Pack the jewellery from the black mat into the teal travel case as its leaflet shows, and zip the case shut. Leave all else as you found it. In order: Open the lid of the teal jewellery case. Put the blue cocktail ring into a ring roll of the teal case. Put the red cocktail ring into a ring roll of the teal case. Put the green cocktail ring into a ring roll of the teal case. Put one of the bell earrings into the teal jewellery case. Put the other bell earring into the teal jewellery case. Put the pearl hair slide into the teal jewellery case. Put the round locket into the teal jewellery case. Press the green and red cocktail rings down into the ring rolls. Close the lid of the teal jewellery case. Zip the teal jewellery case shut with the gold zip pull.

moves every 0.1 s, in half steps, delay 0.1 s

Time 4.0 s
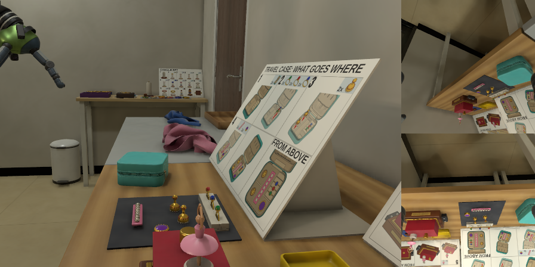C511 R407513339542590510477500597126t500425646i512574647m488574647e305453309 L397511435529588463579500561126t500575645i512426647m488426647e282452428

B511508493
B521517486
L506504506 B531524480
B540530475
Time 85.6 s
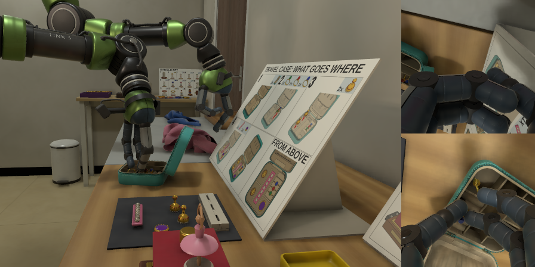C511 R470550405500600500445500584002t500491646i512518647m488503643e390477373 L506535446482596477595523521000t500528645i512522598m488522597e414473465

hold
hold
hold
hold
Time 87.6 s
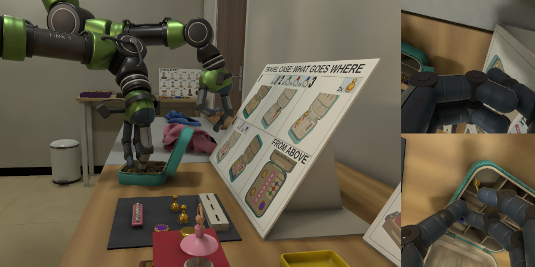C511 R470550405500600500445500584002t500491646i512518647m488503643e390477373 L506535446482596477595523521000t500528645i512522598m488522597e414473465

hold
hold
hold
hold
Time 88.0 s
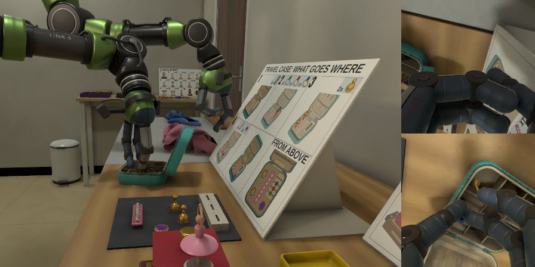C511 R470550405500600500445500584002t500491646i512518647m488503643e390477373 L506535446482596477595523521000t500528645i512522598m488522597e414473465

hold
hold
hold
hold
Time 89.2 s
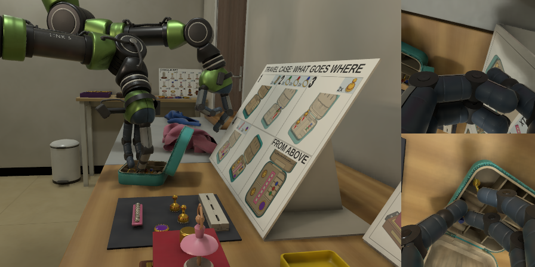C511 R470550405500600500445500584002t500491646i512518647m488503643e390477373 L506535446482596477595523521000t500528645i512522598m488522597e414473465

hold
hold
hold
hold
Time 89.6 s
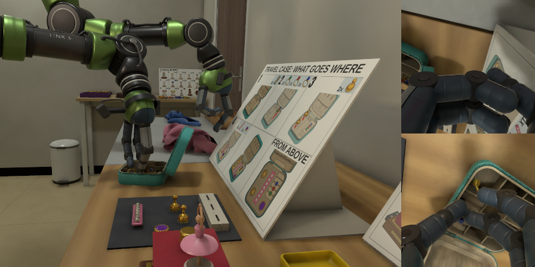C511 R470550405500600500445500584002t500491646i512518647m488503643e390477373 L506535446482596477595523521000t500528645i512522598m488522597e414473465

hold
hold
hold
hold
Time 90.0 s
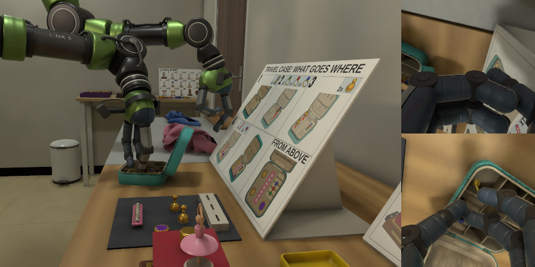C511 R470550405500600500445500584002t500491646i512518647m488503643e390477373 L506535446482596477595523521000t500528645i512522598m488522597e414473465

hold
hold
hold
hold
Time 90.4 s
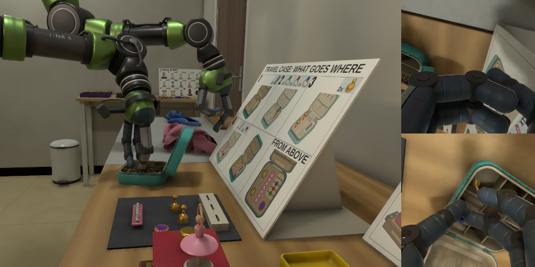C511 R470550405500600500445500584002t500491646i512518647m488503643e390477373 L506535446482596477595523521000t500528645i512522598m488522597e414473465

hold
R498496498t500490500i500501500m500516504
R498492498
R498486498500500498500t500491500m500514503
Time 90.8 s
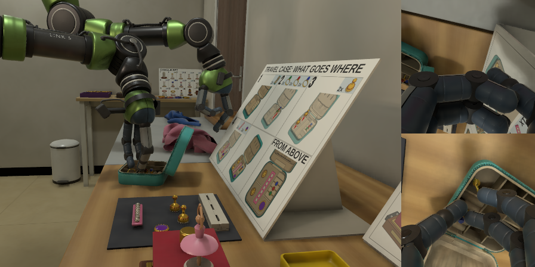C511 R470550405500600500445500584009t500487646i512518647m488508645e389477373 L506535446482596477595523521000t500528645i512522598m488522597e414473465

R496482499497502496500
R490482499492508487500
R486486500489512479500
R484492500489512477500
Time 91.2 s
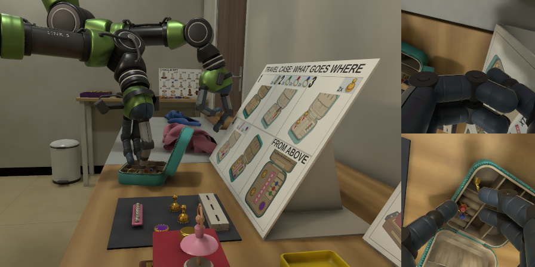C511 R469548405503600498447503585020t500481646i512518647m488518647e388477372 L506535446482596477595523521000t500528645i512522598m488522597e414473465

R486496500489510479500
R490498499492508487500
hold
hold
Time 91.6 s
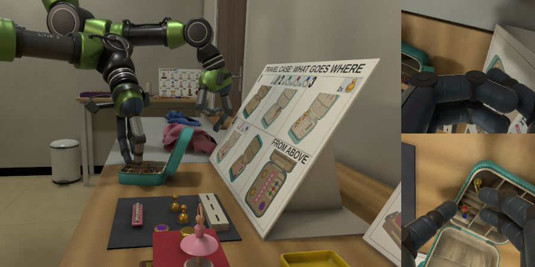C511 R467547405515598490454515587021t500481646i512518647m488518647e385478372 L506535446482596477595523521000t500528645i512522598m488522597e414473465

hold
hold
hold
Rt500504501i500501500m500504500
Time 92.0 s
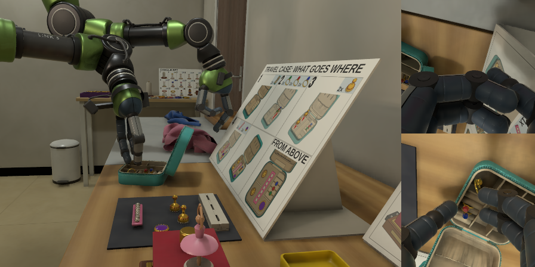C511 R467547405515598490454516588021t500481646i512518647m488518647e385478372 L506535446482596477595523521000t500528645i512522598m488522597e414473465

Rt500505500
Rt500506499m500504500
Rt500507498m500504500
Rt500507498m500504500
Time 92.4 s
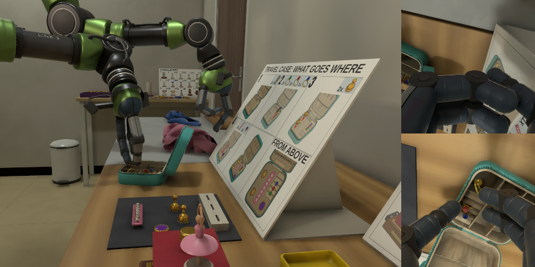C511 R467547405515598490454516588018t500486645i512519647m488522647e385478372 L506535446482596477595523521000t500528645i512522598m488522597e414473465

Rt500506499m500505500
Rt500506499m500505500
Rt500506499m500505500
Rm500505500
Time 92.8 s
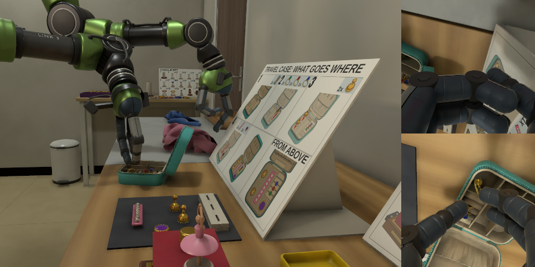C511 R467547405515598490454516588013t500493644i512519647m488527647e385478372 L506535446482596477595523521000t500528645i512522598m488522597e414473465

Rt500503499m500505500
Rm500505500
Rm500505500
hold
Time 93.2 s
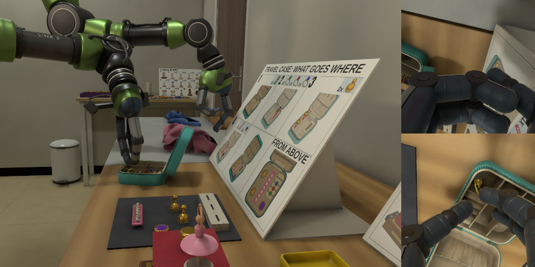C511 R467547405515598490454516588012t500497643i512519647m488533647e385478372 L506535446482596477595523521000t500528645i512522598m488522597e414473465

hold
hold
hold
hold
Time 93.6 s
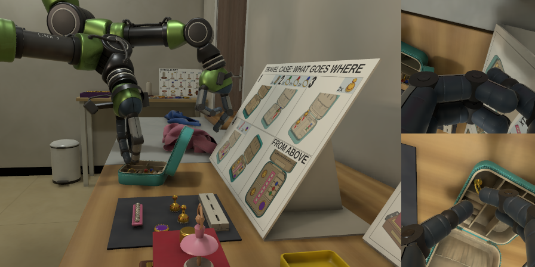C511 R467547405515598490454516588013t500497643i512519647m488535647e385478372 L506535446482596477595523521000t500528645i512522598m488522597e414473465

hold
hold
hold
hold
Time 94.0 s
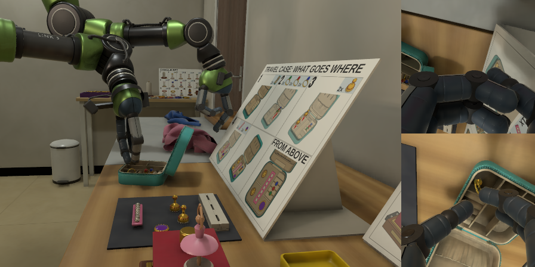C511 R467547405515598490454516588013t500497643i512519647m488535647e385478372 L506535446482596477595523521000t500528645i512522598m488522597e414473465

hold
hold
hold
hold
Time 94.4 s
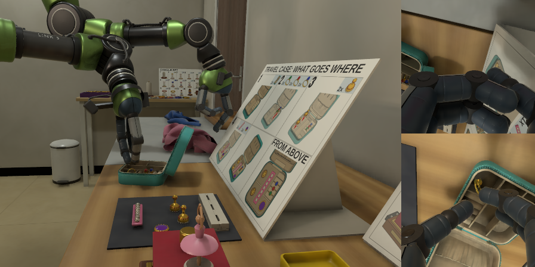C511 R467547405515598490454516588013t500497643i512519647m488535647e385478372 L506535446482596477595523521000t500528645i512522598m488522597e414473465

hold
hold
hold
hold
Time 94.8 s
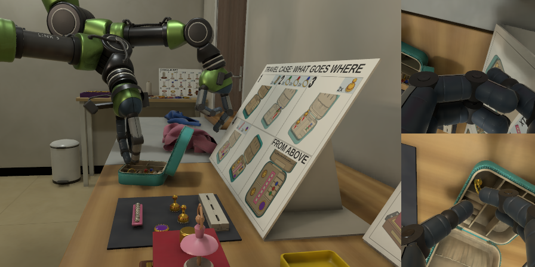C511 R467547405515598490454516588013t500497643i512519647m488535647e385478372 L506535446482596477595523521000t500528645i512522598m488522597e414473465

hold
hold
hold
hold
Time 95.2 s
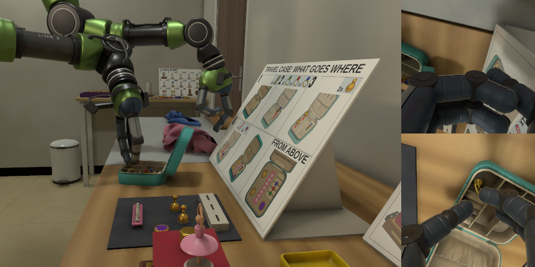C511 R467547405515598490454516588013t500497643i512519647m488535647e385478372 L506535446482596477595523521000t500528645i512522598m488522597e414473465

hold
hold
hold
hold
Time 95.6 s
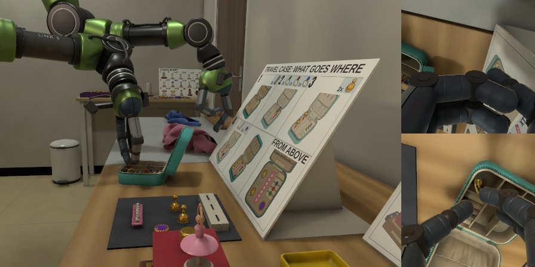C511 R467547405515598490454516588013t500497643i512519647m488535647e385478372 L506535446482596477595523521000t500528645i512522598m488522597e414473465

hold
hold
hold
hold
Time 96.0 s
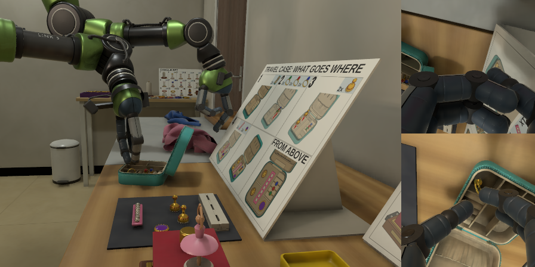C511 R467547405515598490454516588013t500497643i512519647m488535647e385478372 L506535446482596477595523521000t500528645i512522598m488522597e414473465

hold
hold
hold
hold
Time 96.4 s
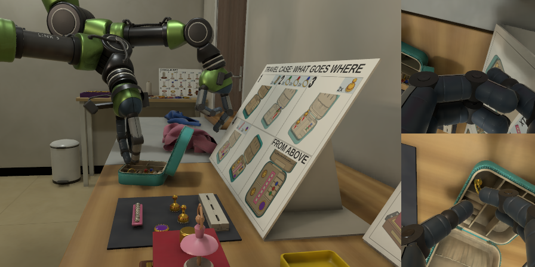C511 R467547405515598490454516588013t500497643i512519647m488535647e385478372 L506535446482596477595523521000t500528645i512522598m488522597e414473465

hold
hold
hold
hold
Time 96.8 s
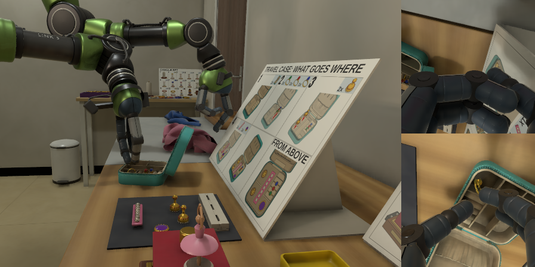C511 R467547405515598490454516588013t500497643i512519647m488535647e385478372 L506535446482596477595523521000t500528645i512522598m488522597e414473465

hold
hold
hold
hold
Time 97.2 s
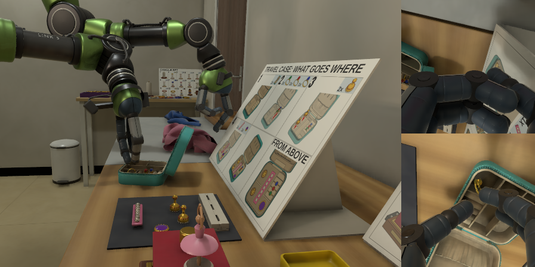C511 R467547405515598490454516588013t500497643i512519647m488535647e385478372 L506535446482596477595523521000t500528645i512522598m488522597e414473465

hold
hold
hold
hold
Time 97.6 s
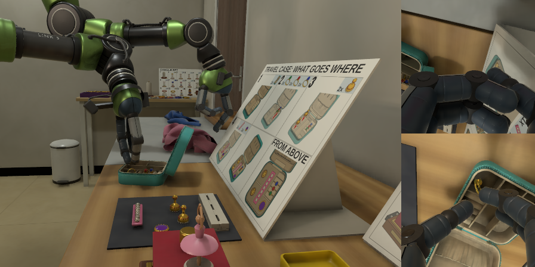C511 R467547405515598490454516588013t500497643i512519647m488535647e385478372 L506535446482596477595523521000t500528645i512522598m488522597e414473465

hold
hold
hold
hold
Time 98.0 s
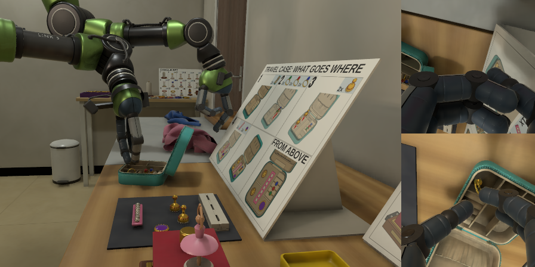C511 R467547405515598490454516588013t500497643i512519647m488535647e385478372 L506535446482596477595523521000t500528645i512522598m488522597e414473465

hold
hold
hold
hold
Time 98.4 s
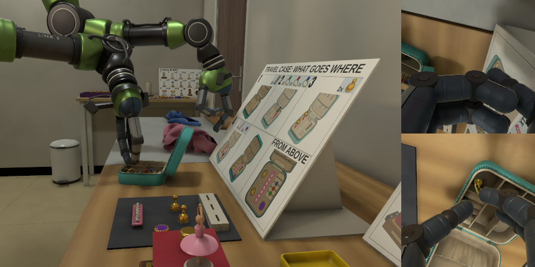C511 R467547405515598490454516588013t500497643i512519647m488535647e385478372 L506535446482596477595523521000t500528645i512522598m488522597e414473465

hold
hold
hold
hold
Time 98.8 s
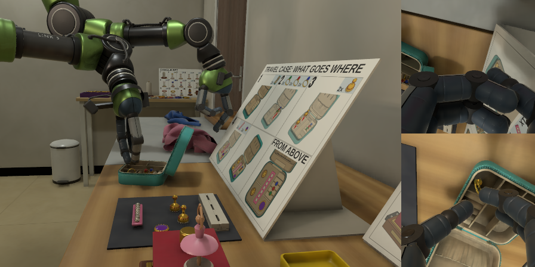C511 R467547405515598490454516588013t500497643i512519647m488535647e385478372 L506535446482596477595523521000t500528645i512522598m488522597e414473465

hold
hold
hold
hold
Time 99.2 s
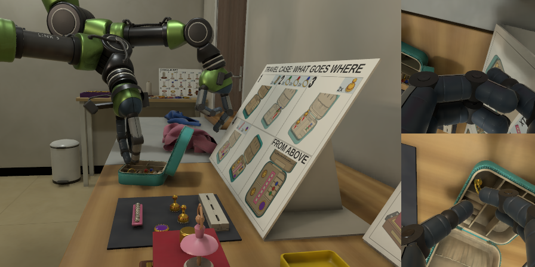C511 R467547405515598490454516588013t500497643i512519647m488535647e385478372 L506535446482596477595523521000t500528645i512522598m488522597e414473465

hold
hold
hold
hold
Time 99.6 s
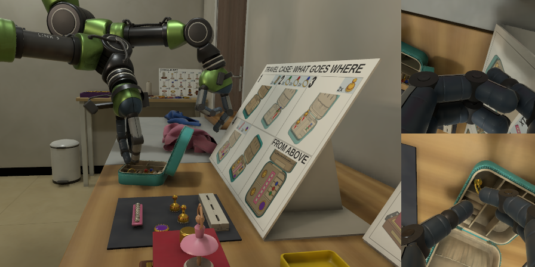C511 R467547405515598490454516588013t500497643i512519647m488535647e385478372 L506535446482596477595523521000t500528645i512522598m488522597e414473465

hold
hold
hold
hold
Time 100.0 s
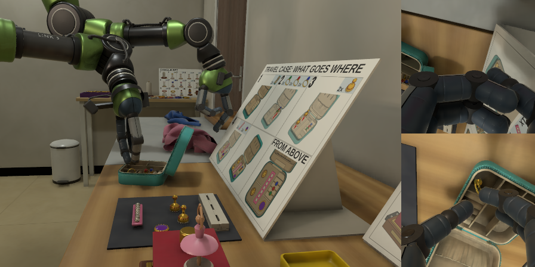C511 R467547405515598490454516588013t500497643i512519647m488535647e385478372 L506535446482596477595523521000t500528645i512522598m488522597e414473465

R498502500502500498500
R498506500505498493500
R496514499507498489500
R494518499509500489500
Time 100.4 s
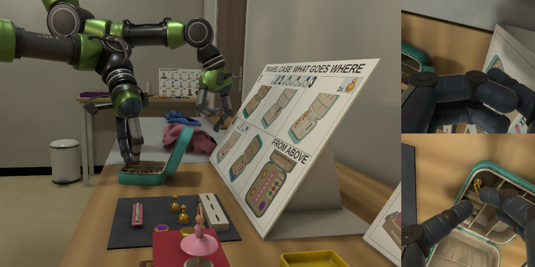C511 R467547405517598492454515588013t500497643i512519647m488535647e384478371 L506535446482596477595523521000t500528645i512522598m488522597e414473465

R496518499507500491500
R498514500
R498512500
R498510498500500498500
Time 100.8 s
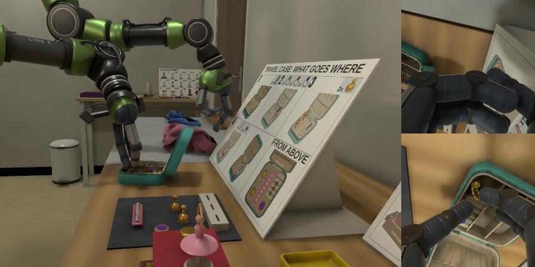C511 R467550405521598495455514588013t500497643i512519647m488535647e382479370 L506535446482596477595523521000t500528645i512522598m488522597e414473465

R498506498
R498504498
hold
hold
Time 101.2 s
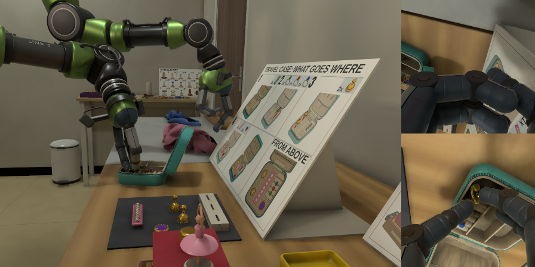C511 R467552405522597495455515588013t500497643i512519647m488535647e382479370 L506535446482596477595523521000t500528645i512522598m488522597e414473465

hold
hold
hold
hold
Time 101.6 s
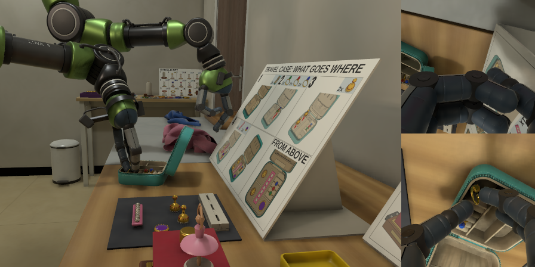C511 R467552405522597495455515588013t500497643i512519647m488535647e382479370 L506535446482596477595523521000t500528645i512522598m488522597e414473465

hold
hold
hold
hold
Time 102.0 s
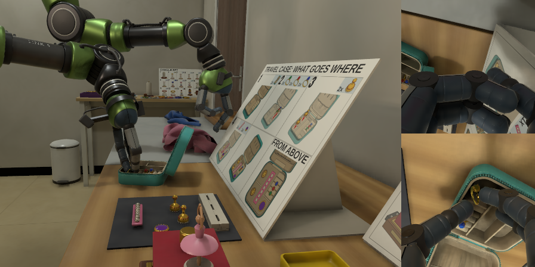C511 R467552405522597495455515588013t500497643i512519647m488535647e382479370 L506535446482596477595523521000t500528645i512522598m488522597e414473465

hold
hold
hold
hold
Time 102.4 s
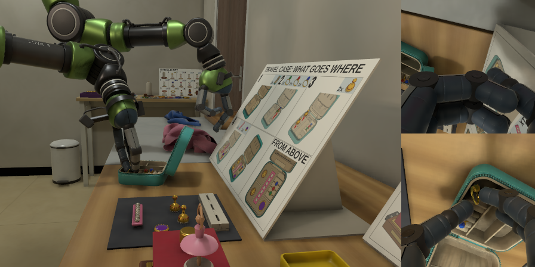C511 R467552405522597495455515588013t500497643i512519647m488535647e382479370 L506535446482596477595523521000t500528645i512522598m488522597e414473465

hold
hold
hold
hold
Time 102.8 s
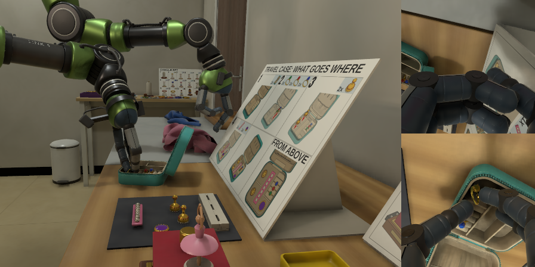C511 R467552405522597495455515588013t500497643i512519647m488535647e382479370 L506535446482596477595523521000t500528645i512522598m488522597e414473465

hold
hold
hold
hold
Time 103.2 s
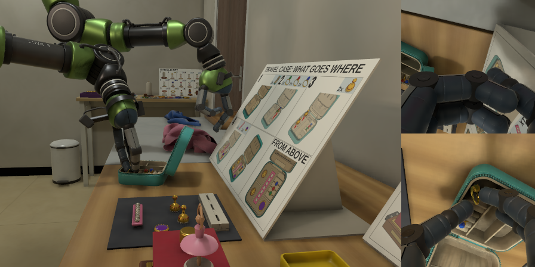C511 R467552405522597495455515588013t500497643i512519647m488535647e382479370 L506535446482596477595523521000t500528645i512522598m488522597e414473465

hold
hold
hold
hold
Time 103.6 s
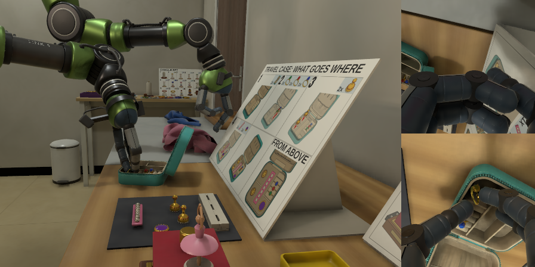C511 R467552405522597495455515588013t500497643i512519647m488535647e382479370 L506535446482596477595523521000t500528645i512522598m488522597e414473465

hold
hold
hold
hold
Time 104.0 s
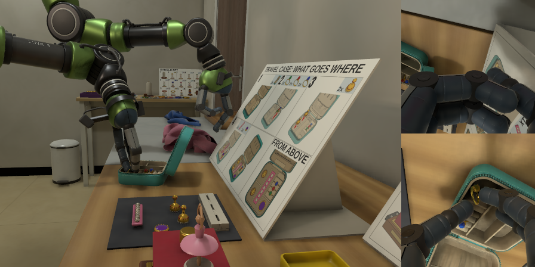C511 R467552405522597495455515588013t500497643i512519647m488535647e382479370 L506535446482596477595523521000t500528645i512522598m488522597e414473465

hold
hold
hold
hold
